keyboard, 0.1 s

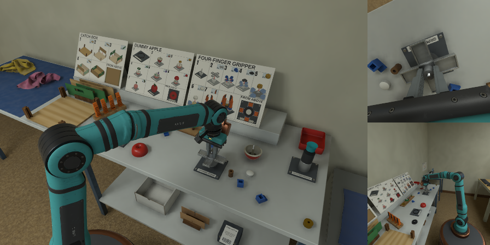R 102 806 813, 0 100 0, -81 0 59, 21. Base. Camera 891, -2 61 79, 100 3 0

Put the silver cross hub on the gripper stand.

> f3 x21
